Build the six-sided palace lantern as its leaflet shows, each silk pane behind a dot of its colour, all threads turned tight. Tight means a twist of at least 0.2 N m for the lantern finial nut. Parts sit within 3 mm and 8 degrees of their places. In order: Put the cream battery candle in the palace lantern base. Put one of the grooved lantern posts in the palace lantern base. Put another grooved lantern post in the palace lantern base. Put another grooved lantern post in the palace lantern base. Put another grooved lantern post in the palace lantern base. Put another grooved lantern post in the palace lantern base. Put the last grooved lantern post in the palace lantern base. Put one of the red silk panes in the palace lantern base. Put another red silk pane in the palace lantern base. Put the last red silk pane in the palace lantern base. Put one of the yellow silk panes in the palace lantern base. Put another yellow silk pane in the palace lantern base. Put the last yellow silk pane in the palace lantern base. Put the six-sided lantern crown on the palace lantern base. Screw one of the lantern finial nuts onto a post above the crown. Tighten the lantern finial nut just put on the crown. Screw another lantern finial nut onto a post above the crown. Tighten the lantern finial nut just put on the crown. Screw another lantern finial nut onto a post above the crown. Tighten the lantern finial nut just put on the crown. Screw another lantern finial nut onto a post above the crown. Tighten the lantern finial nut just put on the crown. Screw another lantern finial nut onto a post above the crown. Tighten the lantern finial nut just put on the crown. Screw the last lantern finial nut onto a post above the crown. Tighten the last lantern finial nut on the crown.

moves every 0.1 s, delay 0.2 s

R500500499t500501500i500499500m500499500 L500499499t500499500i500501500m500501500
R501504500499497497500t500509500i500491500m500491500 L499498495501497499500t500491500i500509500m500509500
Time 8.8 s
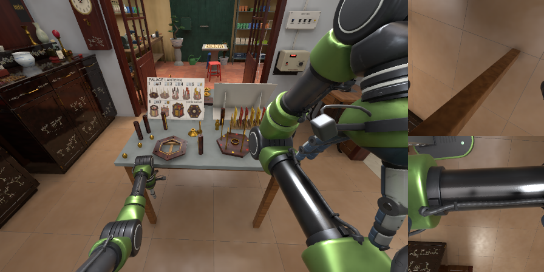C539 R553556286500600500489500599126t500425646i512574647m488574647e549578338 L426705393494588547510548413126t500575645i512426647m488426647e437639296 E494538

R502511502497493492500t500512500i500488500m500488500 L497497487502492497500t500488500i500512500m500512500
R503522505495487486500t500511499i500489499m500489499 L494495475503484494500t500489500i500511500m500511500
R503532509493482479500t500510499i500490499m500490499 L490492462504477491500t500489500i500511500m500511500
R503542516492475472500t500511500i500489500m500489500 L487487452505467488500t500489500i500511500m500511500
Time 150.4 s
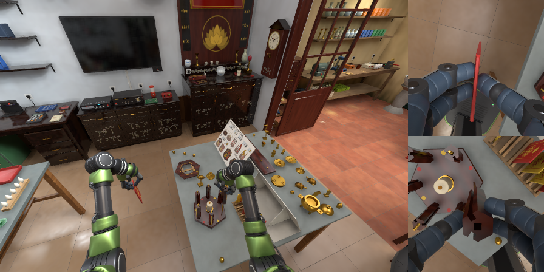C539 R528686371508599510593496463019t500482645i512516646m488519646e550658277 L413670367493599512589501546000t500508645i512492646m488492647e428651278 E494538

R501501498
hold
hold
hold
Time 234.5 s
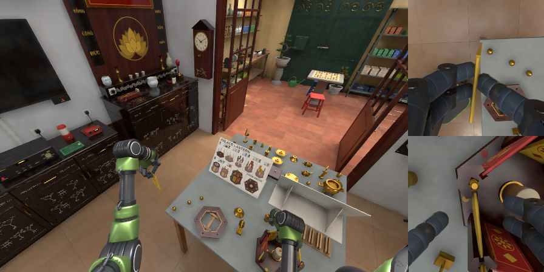C538 R594725335516599495516492402057t500462645i512536647m488536647e553664242 L436657375489599509568501573000t500508645i512492646m488492646e438648285 E494538

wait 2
R500498499
R500496499
R500487499
R500477499
R499462500
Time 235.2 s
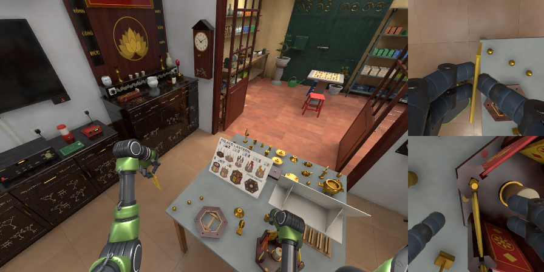C539 R594724335516599495516492402062t500460645i512539647m488539647e553664242 L436657375489599509568501573000t500508645i512492646m488492646e438648285 E494538

R494452501500498501500
R474455507499492501500
R453467513498486502500
R436481519497481502500
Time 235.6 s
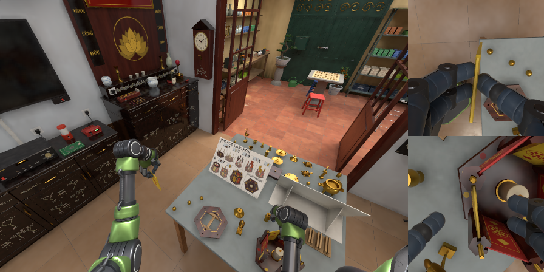C538 R592711336515599495517492402062t500460645i512539647m488539647e553664243 L436657375489599509568501573000t500508645i512492646m488492646e438648285 E494538

R429489521497480502500
R426493522497479502500
R425496522497478502500
R424499521497478503500
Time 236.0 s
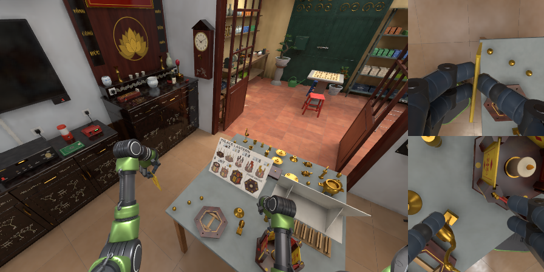C538 R574704342515599495535490407062t500460645i512539647m488539647e554664245 L436657375489599509568501573000t500508645i512492646m488492646e438648285 E494538

R424503520498478504500
R426512518498478505500
R431523514499477507500
R445539507500479509500
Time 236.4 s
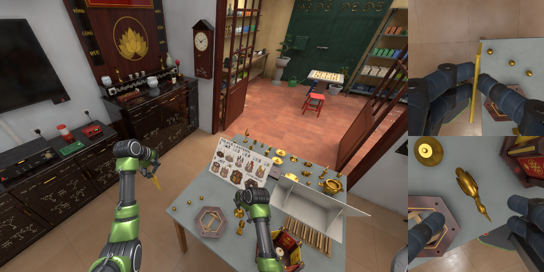C539 R548704349514599495558488420062t500460645i512539647m488539647e554664253 L436657375489599509568501573000t500508645i512492646m488492646e438648285 E494538

R461552500502482510500
R479557494503487510500
R492555492503492508500
R499549493
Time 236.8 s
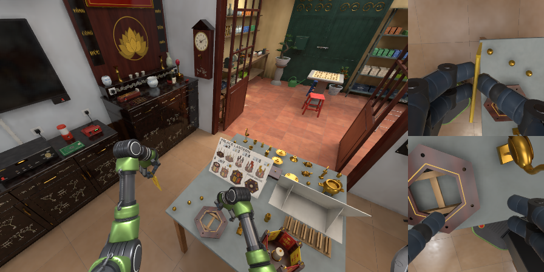C539 R528715353507600497578493437062t500460645i512539647m488539647e552663258 L436658375489599509568501573000t500508645i512492646m488492646e438648284 E494538

R501544496501499503500
R501537498
R501530499
R500518498
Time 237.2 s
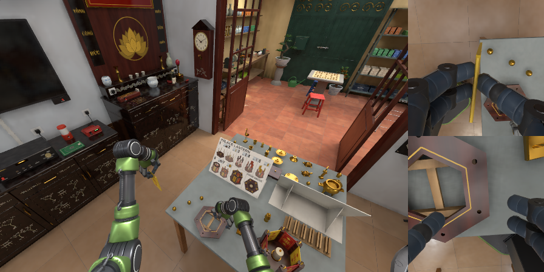C538 R525735351500600499582500443062t500460645i512539647m488539647e552664257 L436657375489599509568501573000t500508645i512492646m488492646e438648285 E494538

R500508498
hold
hold
hold
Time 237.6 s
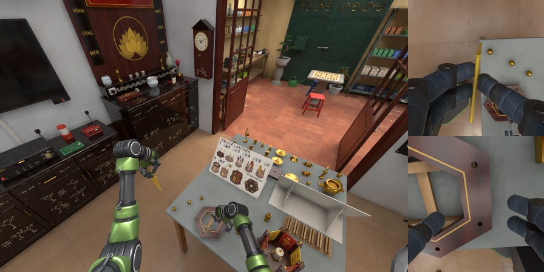C539 R526741351500600500582500443062t500460645i512539647m488539647e552663258 L436658375489599509568501573000t500508645i512492646m488492646e438648284 E494538

hold
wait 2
R501500500
hold
hold
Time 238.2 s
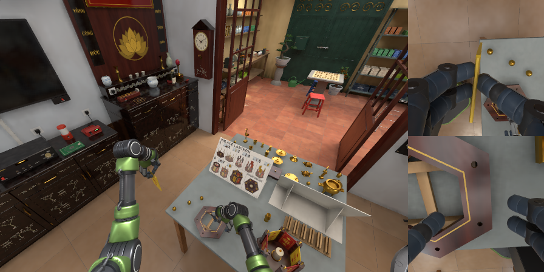C539 R526741351500600500582500443062t500460645i512539647m488539647e552663258 L436657375489599509568501573000t500508645i512492646m488492646e438648284 E494538

R500499499
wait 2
R500509499t500505500i500495500m500495500
R500518499
R500525499t500505500i500495500m500495500
R500526499501499499500t500504499i500496499m500496499
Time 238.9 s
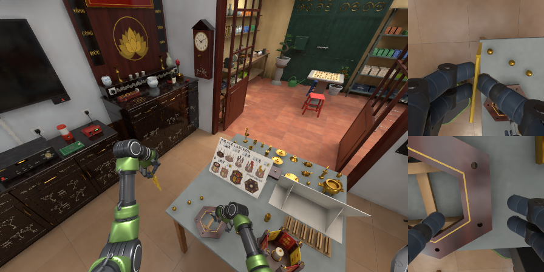C539 R526743351500600500582500443057t500462645i512537647m488537647e552663259 L436657375489599509568501573000t500508645i512492646m488492646e438648285 E494538

R500524499t500501500i500499500m500499500
R500521499
R500513499
hold
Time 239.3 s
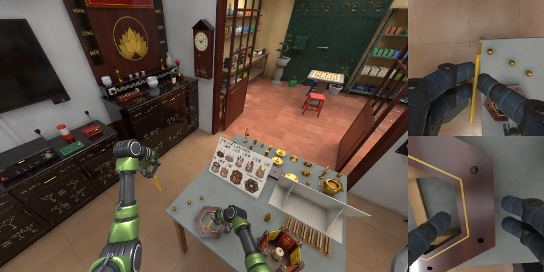C539 R526752351500600500583500444050t500466645i512533646m488533646e551663262 L436657375489599509568501573000t500508645i512492646m488492646e438648284 E494538

hold
hold
hold
hold
Rt500505500i500495500m500495500
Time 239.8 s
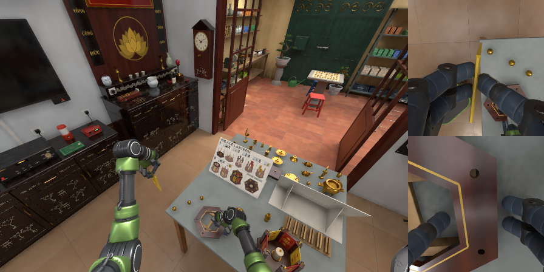C539 R525755351500600500583500444051t500466645i512534647m488534647e551663263 L436657375489599509568501573000t500508645i512492646m488492646e438648285 E494538

hold
Rt500505500i500495500m500495500
Rt500505500i500495500m500495500
Rt500505500i500495500m500495500
Rt500505500i500495500m500495500
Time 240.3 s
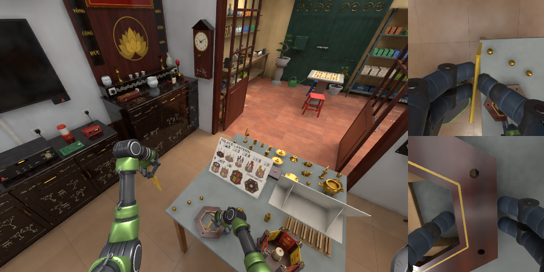C539 R526755351500600500582500443041t500471645i512529647m488529647e551663263 L436657375489599509568501573000t500508645i512492646m488492646e438648284 E494538

Rt500504499i500496499m500496499
Rt500513496i500489497m500489497
Rt500522491i500482494m500483494
Rt500524490i500481493m500481493
Rt500524491i500480494m500480494 Lt500487494i500513494
hold
Ri500480494
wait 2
R500489499
R500478499
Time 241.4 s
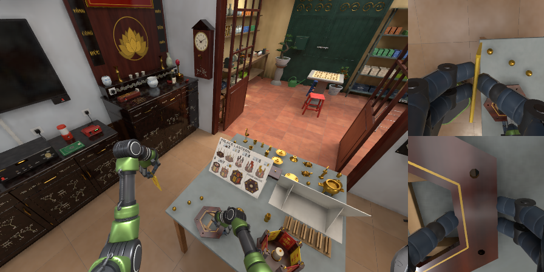C539 R526755351501600500582500443034t500475645i512526646m488526646e551663263 L436657375489599509568501573000t500508645i512492646m488492646e438648284 E494538

R500463499
R501453499
R500443500
R499438500
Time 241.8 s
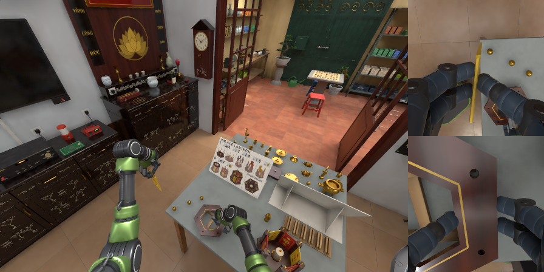C539 R525744351501600500583500444034t500475645i512526646m488526646e552663258 L436657375489599509568501573000t500508645i512492646m488492646e438648284 E494538

R498433501
R498432500
R500432500
R502436499
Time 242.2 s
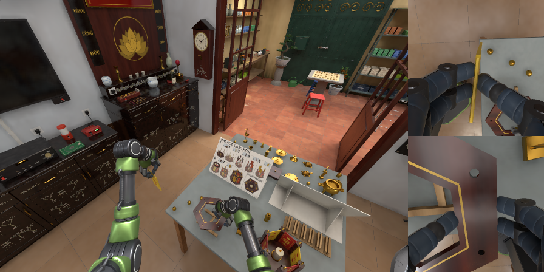C539 R525722351501600501583500444034t500475645i512526646m488526646e552664255 L436657375489599509568501573000t500508645i512492646m488492646e438648285 E494538

R503448498
R503462498
R502478498
hold
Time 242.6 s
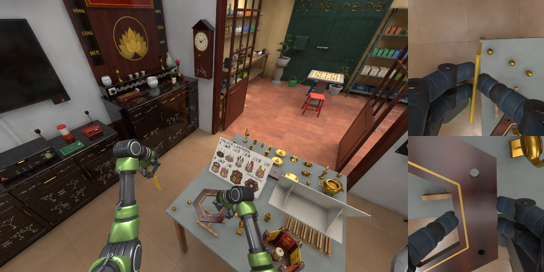C539 R526703351501600501583500444034t500475645i512526646m488526646e552664256 L436657375489599509568501573000t500508645i512492646m488492646e438648285 E494538

hold
hold
R500499499500500501500
B499498496
R500499499 B497494488
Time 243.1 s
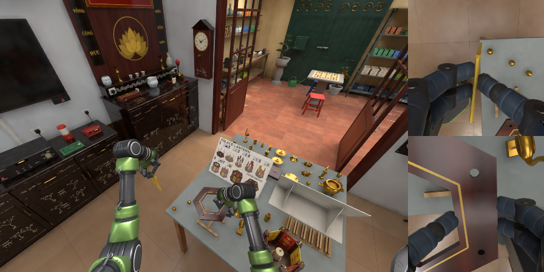C539 R526701351501600500583500444034t500475645i512526646m488526646e552664257 L436657375489599509568501573000t500508645i512492646m488492646e438648284 E494538

B495489478
B493484469
B491480460
B489477452
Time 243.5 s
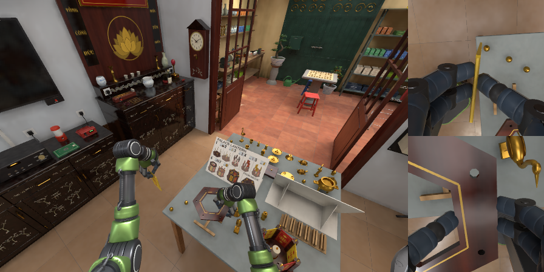C539 R527701351501600500582500443034t500475645i512526646m488526646e556664256 L436658375490599509568501573000t500508645i512492646m488492646e442648285 E494538

B487473445
B485470438
B483467432
B482465427
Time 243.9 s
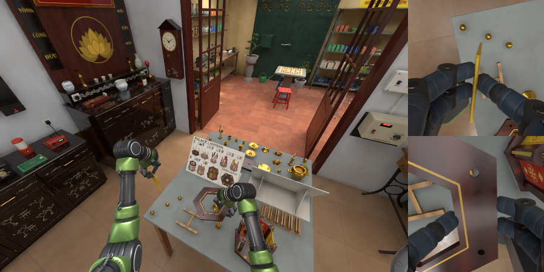C539 R526701350500600500582500443034t500475645i512526646m488526646e555664254 L436658375489599509568501573000t500508645i512492646m488492646e442648285 E494538

B481463423
B480462419
B480461417
B480460417
